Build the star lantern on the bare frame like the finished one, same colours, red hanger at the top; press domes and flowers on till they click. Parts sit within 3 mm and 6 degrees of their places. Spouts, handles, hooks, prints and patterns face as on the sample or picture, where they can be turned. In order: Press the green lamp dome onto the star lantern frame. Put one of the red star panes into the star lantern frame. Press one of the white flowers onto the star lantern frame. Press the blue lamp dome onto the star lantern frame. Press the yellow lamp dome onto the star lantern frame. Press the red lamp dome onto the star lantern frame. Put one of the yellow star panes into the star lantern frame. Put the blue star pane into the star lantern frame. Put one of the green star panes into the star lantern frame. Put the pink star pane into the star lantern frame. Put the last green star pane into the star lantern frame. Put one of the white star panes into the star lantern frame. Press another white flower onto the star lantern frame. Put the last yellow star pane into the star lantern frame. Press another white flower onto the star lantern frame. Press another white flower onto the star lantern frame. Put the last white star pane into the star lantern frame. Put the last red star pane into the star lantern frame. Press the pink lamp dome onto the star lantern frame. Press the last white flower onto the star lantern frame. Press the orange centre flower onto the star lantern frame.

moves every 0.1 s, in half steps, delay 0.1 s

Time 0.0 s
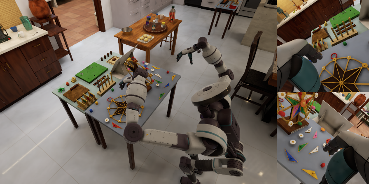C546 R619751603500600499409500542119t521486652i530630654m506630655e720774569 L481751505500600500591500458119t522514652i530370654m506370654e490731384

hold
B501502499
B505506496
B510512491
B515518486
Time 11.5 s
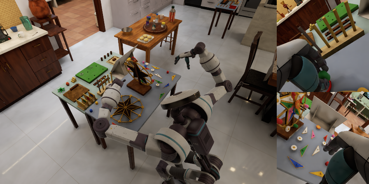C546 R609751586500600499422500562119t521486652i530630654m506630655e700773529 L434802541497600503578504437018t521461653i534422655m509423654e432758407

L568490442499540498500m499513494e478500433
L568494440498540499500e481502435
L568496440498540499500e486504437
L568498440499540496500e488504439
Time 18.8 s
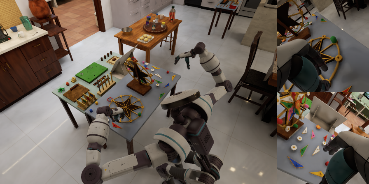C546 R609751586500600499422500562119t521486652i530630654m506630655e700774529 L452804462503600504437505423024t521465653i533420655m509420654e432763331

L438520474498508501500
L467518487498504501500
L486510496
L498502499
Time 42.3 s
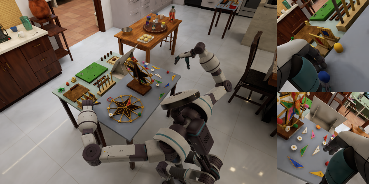C546 R609751586500600499422500562119t521486652i530630654m506630655e700774529 L383816501498600503548504413039t522472653i534412655m509413654e426763365

Lt500497500i500505500m500505500
Lt500497500i500505500m500505500
Lt500497500i500505500m500505500
Lt500497500i500505500m500505500
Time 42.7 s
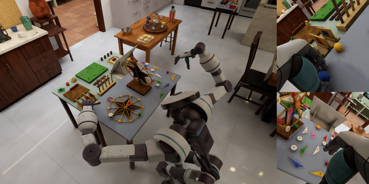C546 R609751586500600499422500562119t521486652i530630654m506630655e700774529 L383816501498600503548504413028t522468653i534419655m509419654e426763365

Lt500497500i500505500m500505500
Lt499497500i500505500m500505500
Lt499501500i500505500m500500499
Lt500495499i500502499m500502499
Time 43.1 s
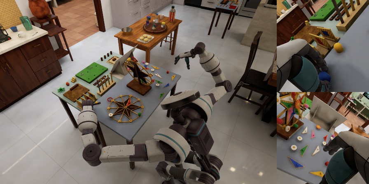C546 R609751586500600499422500562119t521486652i530630654m506630655e700774529 L383815501498600503548504413022t521466653i534424655m509424655e426763365

Lt502483496i499506498m500507497
Lt503475492i498509496m499511495
Lt502481494i498508497m499509496
Lt502481495i498510497m499510497
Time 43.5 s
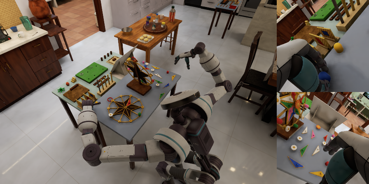C546 R609751586500600499422500562119t521486652i530630654m506630655e700774529 L383816501498600503548504413018t522463652i534425654m509425654e426763365

Lt502481495
Lt502480494m500511496
Lt502479494i498511497
Li498511496
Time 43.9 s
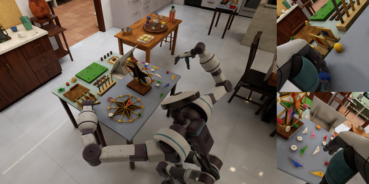C546 R609751586500600499422500562119t521486652i530630654m506630655e700774529 L383816501498600503548504413018t522463653i534425655m509425654e426763365

L500494500t502478493m499511495
L500480500t502477493i498512496e499486498
L509460502e498476501
L526440505t503476492m500511495e499470496
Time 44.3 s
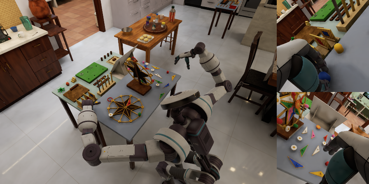C546 R609751586500600499422500562119t521486652i530630654m506630655e700774529 L383813501498600503548504413018t521463653i533425655m508425654e426761365

L553436511t503475492m500512495e499470496
L582450515
L602470520499502498500i498513496
L609486522t503473491i498514495m499513494
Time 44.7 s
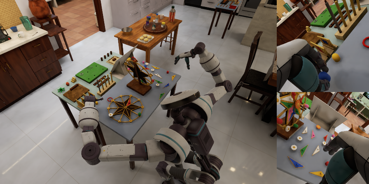C546 R609751586500600499422500562119t521486652i530630654m506630655e700774529 L396802503498600504548504413018t522463653i533425655m509425654e426756364

L609494522e500494513
L608502520i498513495e499494519
L592512516500502500500e500500515
L564528512
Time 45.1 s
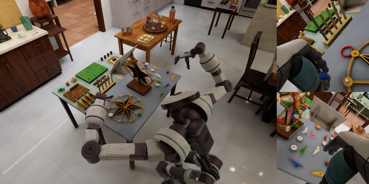C546 R609751586500600499422500562119t521486652i530630654m506630655e700774529 L418801507498600504548504412018t522463653i534426654m509425654e426756367

L535538506
L513540502
L502528499
hold
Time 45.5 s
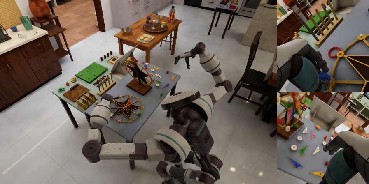C546 R609751586500600499422500562119t521486652i530630654m506630655e700774529 L424808509498600504547504412018t522463653i534426654m509425654e426759368

hold
hold
L500500500
L502502499501500502500
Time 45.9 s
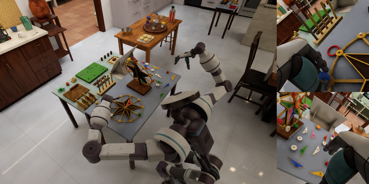C546 R609751586500600499422500562119t521486652i530630654m506630655e700774529 L425809509498600504547504412018t522463653i534426654m509425654e426759368

L502504499503500503500
L502508499
L500510500
L502512499
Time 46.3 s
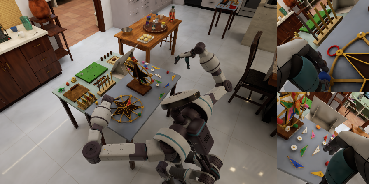C546 R609751586500600499422500562119t521486652i530630654m506630655e700774529 L425810509497600505547506412018t522463653i534426654m509425654e426760367

L500512500
L500512500
L500510500
L500510500
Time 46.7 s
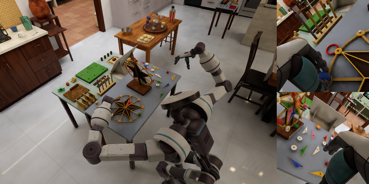C546 R609751586500600499422500562119t521486652i530630654m506630655e700774529 L425812509497600505547506412018t522463653i534426654m509425654e426762367

L500514500
L500518500
L500522500t504473491
L500526500e500504500
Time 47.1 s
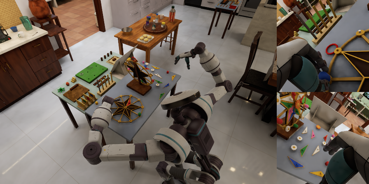C546 R610751586500600499422500562119t521486652i530630654m506630655e700774529 L425813509496600506547507412017t521463653i534426654m509425654e426762367

L500530500
L500534500t503473491
L500536500
L497504503500500500500
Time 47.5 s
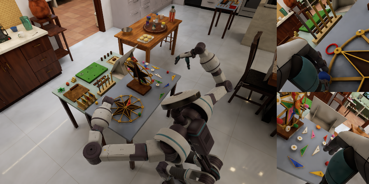C546 R610751586500600499422500562119t521486652i530630654m506630655e700774529 L425813509496600506547507412017t521463653i534426654m509425654e426762367

L498504501498500499500
hold
L500506500500500500500
hold
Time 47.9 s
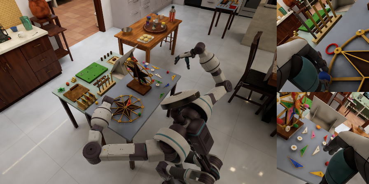C546 R609751586500600499422500562119t521486652i530630654m506630655e700774529 L425813509497600505547506412017t521463653i534426654m509425654e426762368

hold
L498502501
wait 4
L500500500
hold
hold
hold
Lt501483495i498509497m499509496
Lt500496499i500502499m500502499
Lt500501500i500499500m500499500
hold
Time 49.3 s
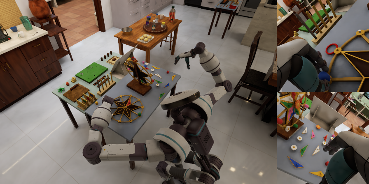C546 R609751586500600499422500562119t521486652i530630654m506630655e700774529 L425813509496600505547506412021t522465653i535424655m509423654e426762367

Li500499500
Lt500501500m500499500
Lt500503500i500497500m500496500
Lt500508500i499490500m500490500
hold
Lt500503500i499494500m500495500
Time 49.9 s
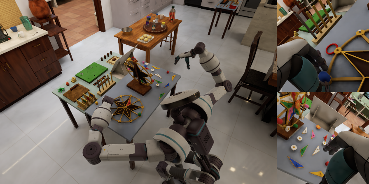C546 R609751586500600499422500562119t521486652i530630654m506630655e700774529 L425813509496600505547506412037t521472653i534415655m509415654e426762367

Lt500499500i500499500
hold
L500498500
L501490498
L501478498t500502500i500497500m500497500
L496460501
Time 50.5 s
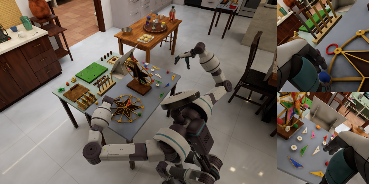C546 R609751586500600499422500562119t521486652i530630654m506630655e700774529 L425811508496600505547506412037t522471653i534414655m509413654e426761367

L480452510
L448464528498500499500e499478532
L419482543497500497500e500486544
L407492551e502492556
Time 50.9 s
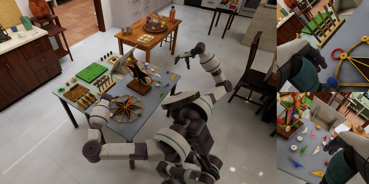C546 R610751586500600499422500562119t521486652i530630654m506630655e700774529 L418804512497600504547505412042t521473653i534411655m509411654e426757372

L407498551499502498500e504498555
L412504547e506502555
L420512540
L440520530
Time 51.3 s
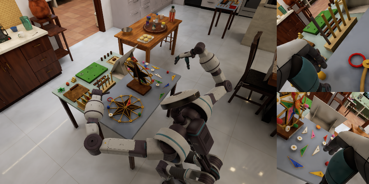C546 R609751586500600499422500562119t521486652i530630654m506630655e700774529 L399803522499600503546503411042t521473653i534411655m509411655e427757384

L461524518
L481514508
hold
hold
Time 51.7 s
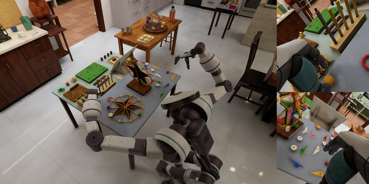C546 R609751587500600499422500562119t521486652i530630654m506630655e700774529 L392807525499600504546504411042t521473653i534411655m509411655e427759387

hold
L500516500
L500532500
L502540499
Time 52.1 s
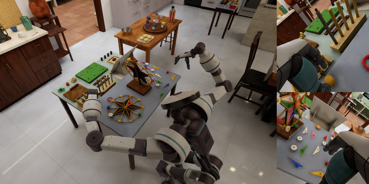C546 R609751586500600499422500562119t521486652i530630654m506630655e700774529 L393808525498600504546504411042t521473653i534411655m509411655e427761387

L502534499
L500526500e500508500
L500520500e500502500
hold
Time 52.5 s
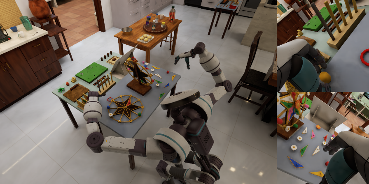C546 R609751586500600499422500562119t521486652i530630654m506630655e700774529 L393815525498600504546504411042t521473653i534411655m509411655e427763387

hold
hold
Lt500497500i500504500m500504500
Lt500495500i500505500m500505500
Li500505500m500505500
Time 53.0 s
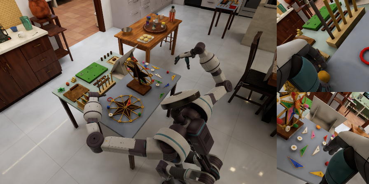C546 R609751586500600499422500562119t521486652i530630654m506630655e700774529 L393816525498600504546504411038t522471653i534413655m509413655e427763387

Lt500497500i500505500m500505500
Lt500497500i500505500m500505500
Li500505500m500505500
Lt500497500i500505500m500505500
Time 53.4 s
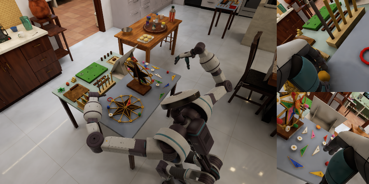C546 R609751586500600499422500562119t521486652i530630654m506630655e700774529 L393816525498600504546504411027t522467653i534420655m509419655e427763387

Lt500497500i500505500m500505500
Lt500497500i500506500m500505500
Lt499500500i500501500m500501500
Lt501490497i499504498m500504497
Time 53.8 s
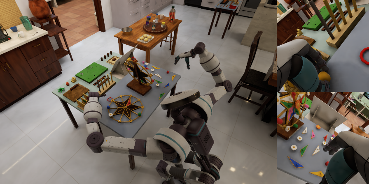C546 R609751586500600499422500562119t521486652i530630654m506630655e700774529 L393816525498600504546504411021t522466653i534425655m509424655e427763387

Lt502479494i498509497m500508496
Lt503472491i498513495m499512494
hold
Li497514495m499513494
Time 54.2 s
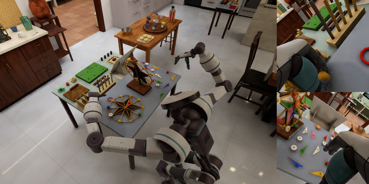C546 R609751586500600499422500562119t521486652i530630654m506630655e700774529 L393816525498600504546504411018t522463653i534425654m509424654e427763387

Lm499513495
hold
hold
L500488500
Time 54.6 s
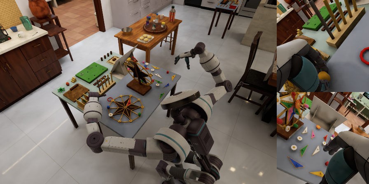C546 R609751586500600499422500562119t521486652i530630654m506630655e700774529 L393816525498600504546504411018t522463653i533425654m508425654e427763387

L502472501
L517450508
L537438514
L566446526e501470516
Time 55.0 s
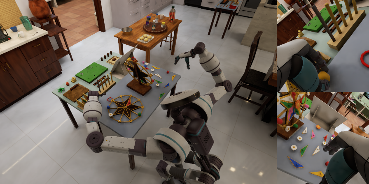C546 R609751586500600499422500562119t521486652i530630654m506630655e700774529 L395809526498600504546504411017t522463653i533425654m508425654e427759387

L587466535e503476524
L600482541500502500500e505486532
L604490540e506492536
L604496540e508494541
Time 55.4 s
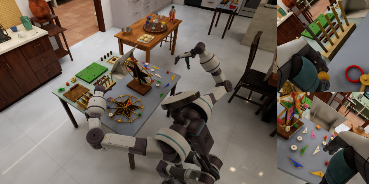C546 R609751586500600499422500562119t521486652i530630654m506630655e700774529 L413802533498600504546505411017t522463653i533425654m508425654e428756393

L604500540498502501500e511496545
L604502542t501474491m500512495e513498550
L602504541e515498550
L601506539e515500552
